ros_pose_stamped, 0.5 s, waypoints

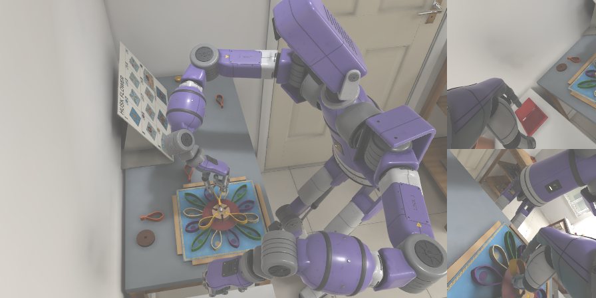R 432 -76 74, 9 30 -95, -96 28 0, 14, tips 15 26 125, 15 66 125, 7 44 63, -10 42 56. L 578 283 221, 1 0 -100, -87 50 -1, 41, tips 15 -8 124, 15 -85 125, 6 -43 74, -10 -41 66. Base. Camera 742 634 1106, -29 -61 -74, -90 43 -1
right_pose: {position: {x: 0.4316, y: -0.0759, z: 0.0735}, orientation: {x: -0.591, y: 0.791, z: 0.092, w: 0.127}}
right_gripper: {position: 0.0137}
right_thumb: {thumb_x: 0.0147, thumb_y: 0.0263, thumb_z: 0.1245}
right_index: {index_x: 0.0152, index_y: 0.0655, index_z: 0.1250}
right_middle: {middle_x: 0.0069, middle_y: 0.0444, middle_z: 0.0630}
right_ring: {ring_x: -0.0099, ring_y: 0.0422, ring_z: 0.0559}
left_pose: {position: {x: 0.5783, y: 0.2833, z: 0.2211}, orientation: {x: -0.500, y: 0.866, z: -0.001, w: 0.005}}
left_gripper: {position: 0.0406}
left_thumb: {thumb_x: 0.0149, thumb_y: -0.0085, thumb_z: 0.1242}
left_index: {index_x: 0.0148, index_y: -0.0848, index_z: 0.1255}
left_middle: {middle_x: 0.0061, middle_y: -0.0434, middle_z: 0.0744}
left_ring: {ring_x: -0.0097, ring_y: -0.0406, ring_z: 0.0656}
base: {forward: 0.0000, left: 0.0000, turn_left: 0.000}

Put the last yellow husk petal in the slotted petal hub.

right_pose: {position: {x: 0.4322, y: -0.0746, z: 0.0635}, orientation: {x: -0.591, y: 0.788, z: 0.099, w: 0.142}}
right_gripper: {position: 0.0000}
right_thumb: {thumb_x: 0.0152, thumb_y: 0.0340, thumb_z: 0.1230}
right_index: {index_x: 0.0162, index_y: 0.0580, index_z: 0.1230}
right_middle: {middle_x: 0.0069, middle_y: 0.0439, middle_z: 0.0636}
right_ring: {ring_x: -0.0099, ring_y: 0.0423, ring_z: 0.0559}
left_pose: {position: {x: 0.5782, y: 0.2833, z: 0.2210}, orientation: {x: -0.501, y: 0.866, z: -0.001, w: 0.005}}
left_gripper: {position: 0.0405}
left_thumb: {thumb_x: 0.0149, thumb_y: -0.0086, thumb_z: 0.1242}
left_index: {index_x: 0.0148, index_y: -0.0846, index_z: 0.1255}
left_middle: {middle_x: 0.0061, middle_y: -0.0434, middle_z: 0.0745}
left_ring: {ring_x: -0.0096, ring_y: -0.0405, ring_z: 0.0655}
